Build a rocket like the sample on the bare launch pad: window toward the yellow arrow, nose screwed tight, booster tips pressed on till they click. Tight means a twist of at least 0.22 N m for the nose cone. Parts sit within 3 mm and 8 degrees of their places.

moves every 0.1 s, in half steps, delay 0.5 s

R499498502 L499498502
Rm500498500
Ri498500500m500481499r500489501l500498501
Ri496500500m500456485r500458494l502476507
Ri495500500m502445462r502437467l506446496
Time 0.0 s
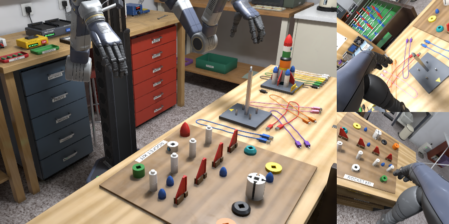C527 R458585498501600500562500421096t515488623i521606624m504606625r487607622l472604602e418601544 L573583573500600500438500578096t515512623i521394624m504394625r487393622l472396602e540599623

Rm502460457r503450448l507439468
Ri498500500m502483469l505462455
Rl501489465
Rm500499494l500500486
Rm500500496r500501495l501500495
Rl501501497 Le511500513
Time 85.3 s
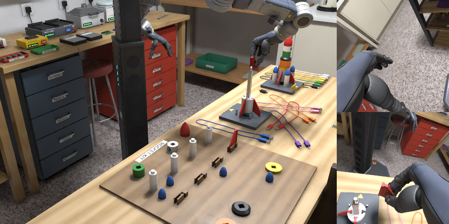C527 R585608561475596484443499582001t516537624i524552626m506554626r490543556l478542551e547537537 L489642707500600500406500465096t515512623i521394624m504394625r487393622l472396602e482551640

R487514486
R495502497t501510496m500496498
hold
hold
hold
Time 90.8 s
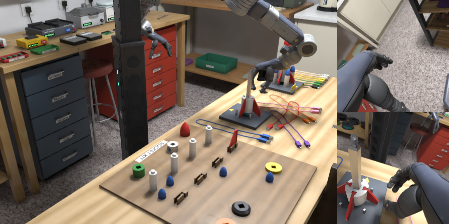C527 R590627562469593482435493575024t515527624i523567626m507565626r490541561l478540555e563541552 L489642707500600500406500465096t515512623i521394624m504394625r487393622l472396602e482551640

R519494507499538497500r500501501
R519496507499538497500r500501501
R517496507498538499500
R517496507498538499500
R517498507499538497500
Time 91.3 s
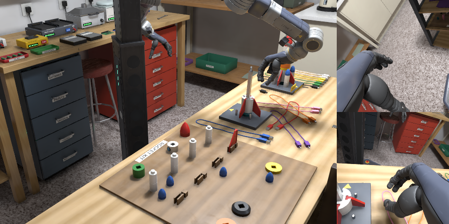C527 R596623565466594492462494592022t515528624i523566626m507566626r490540565l479539559e562541550 L490642707500600500406500465096t515512623i521394624m504394625r487393622l472396602e482551640

R517498507499538497500e474504484
R515496506498538499500
R516496504498538499500
R517498507499538497500
R517498507499538497500
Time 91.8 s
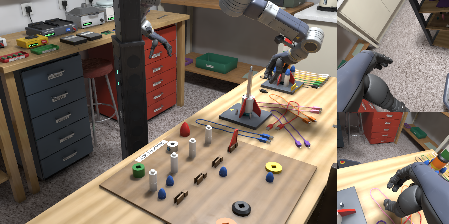C527 R602623567466594504497495600022t515528624i523566626m507566626r490540566l479539560e557543548 L490642707500600500406500465096t515512623i521394624m504394625r487393622l472396602e482551640

R517496507498538499500
R515496506498538499500
R514496507498538499500
R514498507498536499500e466510496
R517498507498536499500
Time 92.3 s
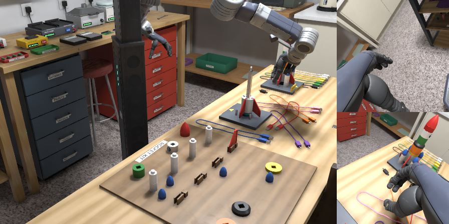C527 R607622569471595514533496594022t515528624i523566626m507566626r490540566l479539560e549545545 L489642707500600500406500465096t515512623i521394624m504394625r487393622l472396602e482551640

R515498506498534499500
R511498506498528499500
R506496505498520499500
R503498504
R499498502500502500500
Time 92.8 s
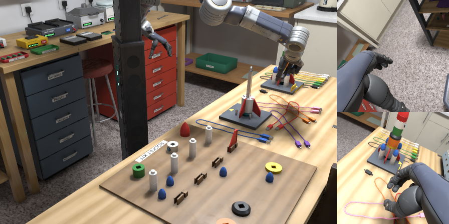C527 R613622570477595522564498577022t515528624i523566626m507566626r490540566l479539560e539549544 L489642707500600500406500465096t515512623i521394624m504394625r487393622l472396602e482551640

hold
hold
hold
hold
hold
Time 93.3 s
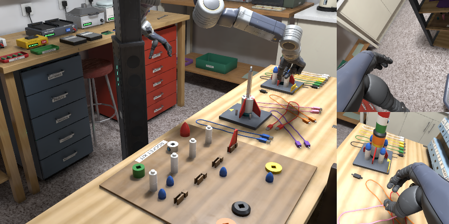C527 R616621571482595525577498564022t515528624i523566626m507566626r490540566l479539560e534551544 L489642707500600500406500465096t515512623i521394624m504394625r487393622l472396602e482551640

R496500500
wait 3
B500500497
B500500490
B499500478
B499499466
L497500501 B499499455
B499499446
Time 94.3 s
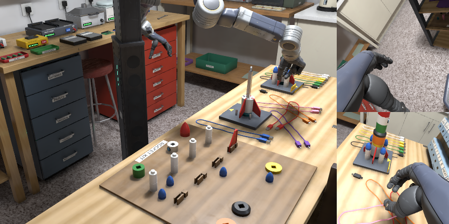C527 R615622571482595525577498564022t515528624i523566626m507566626r490540566l479539560e534551544 L489642707500600500406500465096t515512623i521394624m504394625r487393622l472396602e482551640

B498499438
B498499432
B498499427
B498499424
B497499422
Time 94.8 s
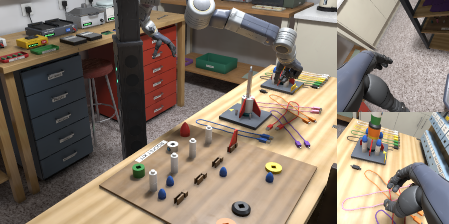C527 R608622558484595526583498556022t515528624i523566626m507566626r490540566l479539560e524551539 L496642706500600500403500474096t515512623i521394624m504394625r487393622l472396602e482551640

B497499423
B498499425
B498499430
B498499436
B499499444
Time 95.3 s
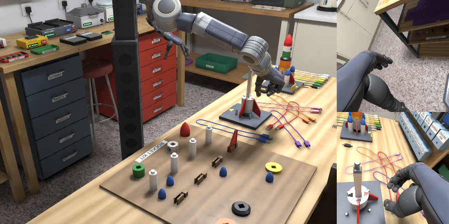C527 R583622528492595530594498533022t515528624i523566626m507566626r490540566l479539560e497551531 L513642699500600500400500500096t515512623i521394624m504394625r487393622l472396602e482551639

B499499452
B499499463
B499499474
B500500485
hold
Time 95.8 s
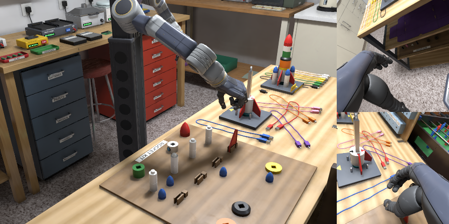C527 R548622504500595531600498506022t515528624i523566626m507566626r490540566l479539560e466551531 L527642688500600500404500527096t515512623i521394624m504394625r487393622l472396602e481551639

hold
hold
hold
hold
R504500500500506500500
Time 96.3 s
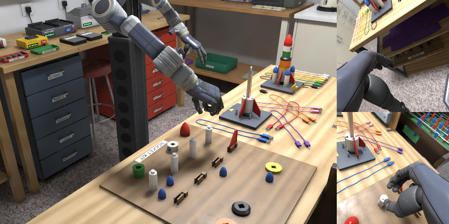C527 R530622496504595531600498493022t515528624i523566626m507566626r490540566l479539560e453551533 L533642681500600500408500539096t515512623i521394624m504394625r487393622l472396602e481551638

R513502498500514500500
R521502495500522500500
R527504491497528501500
R530506491497532501500
R531506489499534502500
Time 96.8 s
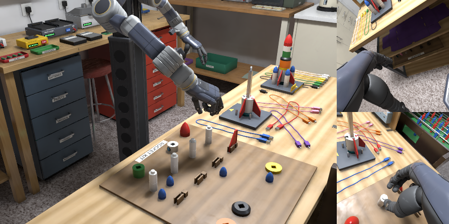C527 R531622496504595531600498493022t515528624i523566626m507566626r490540566l479539560e453551533 L533642681500600500408500539096t515512623i521394624m504394625r487393622l472396602e481551638

R531506489499534502500
R532508490499534502500e507502499
R533514488499532502500
R532520485497528501500
R528528490497520501500
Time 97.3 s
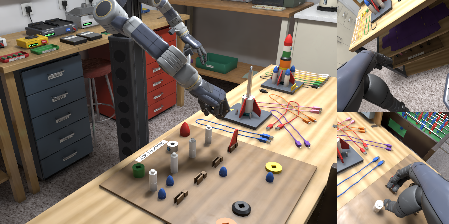C527 R537623494510595529596499472022t515528624i523566626m507566626r490540566l479539560e453554536 L533642681500600500408500539096t515512623i521394624m504394625r487393622l472396602e481551638

R520526492498512499500
R509516496
hold
hold
hold
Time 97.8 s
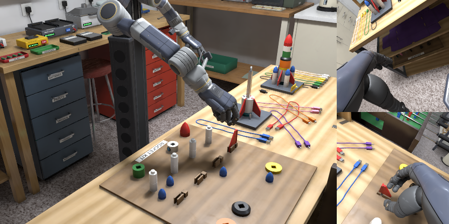C527 R546627489516596525583500445022t515528624i523566626m507566626r490540566l479539560e457555535 L533642681500600500408500539096t515512623i521394624m504394625r487393622l472396602e481551638

hold
hold
R510512494
R520528488
R516544490
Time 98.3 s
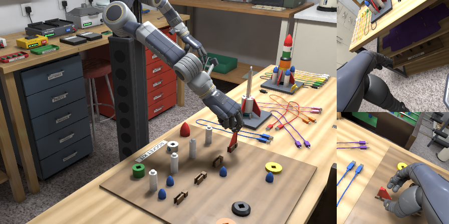C527 R549631488518596523580500440022t515528624i523566626m507566626r490540566l479539560e461556535 L533642681500600500408500539096t515512623i521394624m504394625r487393622l472396602e481551638

R506552497
R501546503
R499532502
R498516504
hold
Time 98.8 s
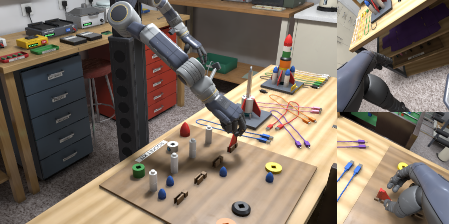C527 R551635486518596524580500441022t515528624i523566626m507566626r490540566l479539560e465556534 L533642681500600500408500539096t515512623i521394624m504394625r487393622l472396602e481551638

R499498502
hold
hold
hold
hold
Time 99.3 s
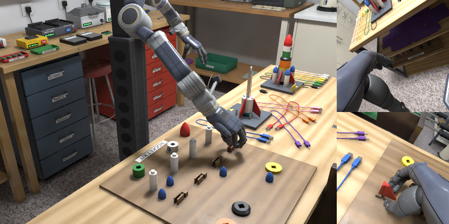C527 R552645486518596524580500441022t515528624i523566626m507566626r490540566l479539560e473558535 L533642681500600500408500539096t515512623i521394624m504394625r487393622l472396602e481551638

hold
R499496502
hold
R499496502
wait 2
Rt500504500i500495500m500495500
Rt500505500i500494500m500494500
Ri500494500m500494500
Rt500504500i500494499m500494499
Rt500504500i500494499m500494499
Rt500504500i500494500m500494500
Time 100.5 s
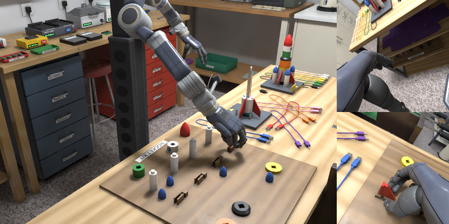C527 R552644485518596523580500441022t515528624i523566626m507566626r490540566l479539560e473558535 L533642681500600500408500539096t515512623i521394624m504394625r487393622l472396602e481551638

Rt500504500m499495500
R499494502t500505500i500495500m499500500
R498476504t500504499i500499499m499498499
R499452506500502500500t501508497i499497498m500496497r500500497l500501498e463488490
R500428513500508500500t501510496i499496498m500494497l501500497e442484490
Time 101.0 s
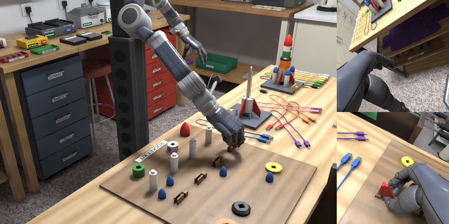C527 R552644485518596523580500441007t515535624i523556625m507556625r490540566l479539560e473558535 L533642681500600500408500539096t515512623i521394624m504394625r487393622l472396602e481551638

R500414525500514500500i499496498r500500497l501500497e436486498
R504414540502522501500i499494498r500500497l501501497e442500520
R506420553502530501500r500500497l501500498
R510430559502536501500r500500497l500500498
R510438559500538500500r500500497l500500498
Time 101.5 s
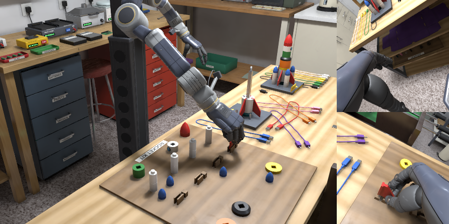C527 R552639486518596523580500440002t515537625i524554625m506554625r490540565l479539559e469557534 L533642681500600500408500539096t515512623i521394624m504394625r487393622l472396602e481551638

R509450561500538500500
R509460561500540500500t501510497r500501497l500501498
R509470561502540501500
R509478561501538503500e535526579
R506486562501538503500r499501499l500501499e522512548
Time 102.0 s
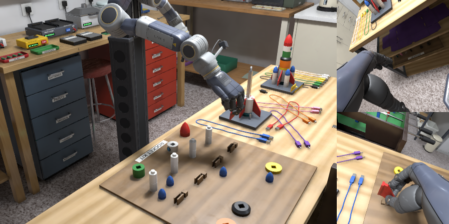C527 R553618496522596519564500424001t515537624i524553625m506553625r490540560l479539555e456560543 L533642681500600500408500539096t515512623i521394624m504394625r487393622l472396602e481551638

R506492562502538501500e513506523
R506496562502538501500e515504510
R508500563499538502500r500502499e523504512
R511500562499538502500e535506532
R511502562500538500500
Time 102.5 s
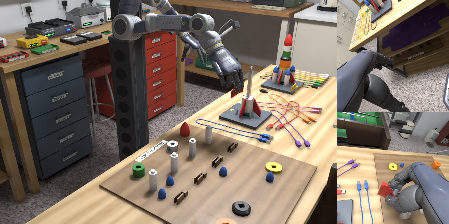C527 R556607511528596509532499405001t515537624i524553625m506553625r491541557l479541552e464570568 L533642681500600500408500539096t515512623i521394624m504394625r487393622l472396602e481551638

R508508563502538501500
R504512561502536501500
R504510549500530500500
R504506531497520501500
R502504514500512500500
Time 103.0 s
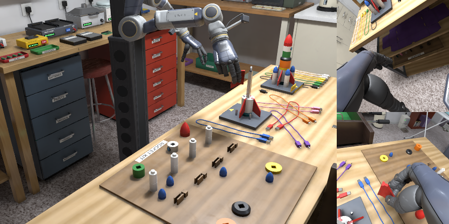C527 R559605526530596498497499400001t515537624i524553625m506553625r490543556l478541551e469572573 L533642681500600500408500539096t515512623i521394624m504394625r487393622l472396602e481551638

R500502504
hold
hold
hold
hold
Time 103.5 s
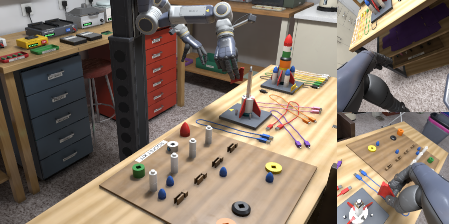C527 R561608539528596490468499405001t515537624i524553625m506553625r490543556l478541551e482570598 L533642682500600500408500539096t515512623i521394624m504394625r487393622l472396602e481551638

hold
hold
R498500499
hold
R497500501
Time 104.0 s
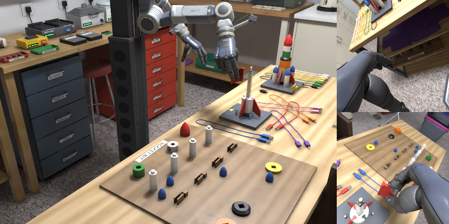C527 R561608540528596490466500406001t515537624i524553625m506553625r490543556l478541551e483570599 L533642682500600500408500539096t515512623i521394624m504394625r487393622l472396602e481551638

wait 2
R491504495500504500500
R484510492500510500500
R476520485500518500500
R468526479500524500500
R471522483500522500500
R477516488499516502500
R488508494
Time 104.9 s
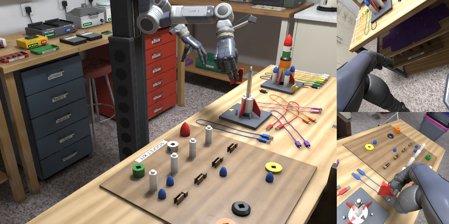C527 R560609539527596490464500407001t515537624i524553625m506553625r490543556l478541551e483570599 L533642682500600500408500539096t515512623i521394624m504394625r487393622l472396602e481551638

R494502499500502500500i498494498m500496499
hold
hold
hold
B499502500
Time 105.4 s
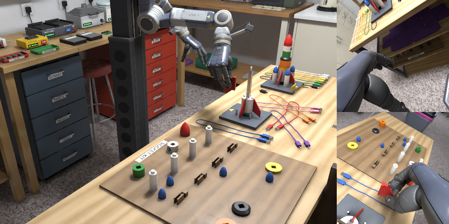C527 R553615535525596485449500414001t515537624i524553625m506553625r490543556l478541551e483569600 L533642682500600500408500539096t515512623i521394624m504394625r487393622l472396602e481551638

R500500500 B494512500
B487526499
B480538498
B477544499
B477544499
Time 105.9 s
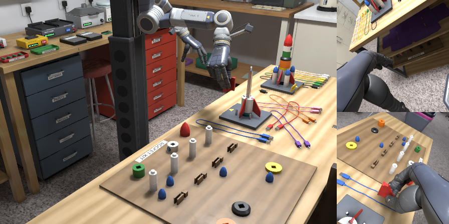C527 R553615535525596485448500414001t515537624i523553625m507553626r490543556l478541551e483569599 L533642682500600500408500539096t515512623i521394624m504394625r487393622l472396602e481551638

B481537499
R498504490 B488523499
hold
hold
hold
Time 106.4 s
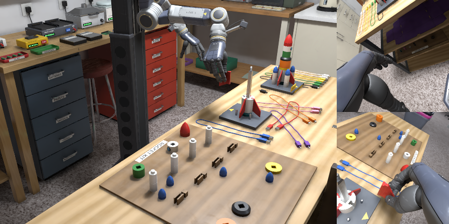C527 R551615554525596485448500414001t515537624i523553625m507553626r490543556l478541551e481569616 L532642701500600500408500540096t515512623i521394624m504394625r487393622l472396602e480551655

hold
hold
hold
hold
hold
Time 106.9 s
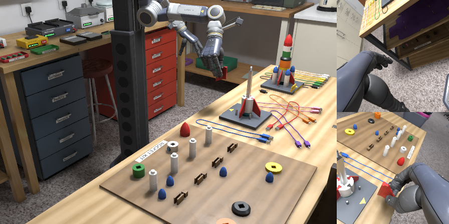C527 R550615562525596485448500415001t515537624i523553625m507553626r490543556l478541551e481570628 L531642709500600500408500540096t515512623i521394624m504394625r487393622l472396602e479550667

hold
hold
R506494497500502500500
R514486494500506500500
R518484491500508500500e548484529
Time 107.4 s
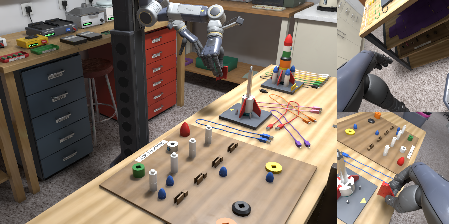C527 R550615563525596484448500415001t515537624i523553625m507553626r490543556l478541551e481569628 L531642710500600500408500540096t515512623i521394624m504394625r487393622l472396602e479551667

R517488493498506499500e546480533
R509492496e528486524
R501496498e510494507
hold
hold
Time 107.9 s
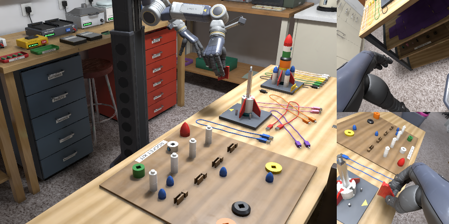C527 R552613561524596484445500416001t515537624i523553625m507553626r490543556l478541551e485568630 L531642710500600500408500540096t515512623i521394624m504394625r487393622l472396602e479551667

Rm499495498
hold
hold
R497504501 L499504502
R498518499e503518499 L499518502e500518500
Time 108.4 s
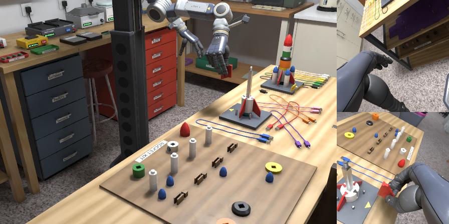C527 R554612560524596483444500417001t515537624i523553625m507553626r490543556l478541551e491565635 L531642710500600500408500540096t515512623i521394624m504394625r487393622l472396602e479551667

R498534499e503536499 L497534501e500536500
R499544502e502544501 L498544499e500544500
R499546502e500542500 L500548500e501544503
R499546502e501542498 L499548502e501544503
R497536501e501542498 L499536502e498540499
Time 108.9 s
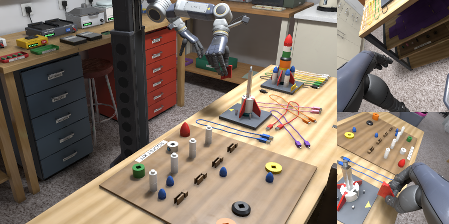C527 R554613560524596483444500417001t515537624i523553625m506553626r490543556l478541551e491566634 L532643710500600500408500540096t515512623i521394624m504394625r487393622l472396602e479551667

R497520501e502532501 L497520501e498528495
Re502514501
hold
hold
hold
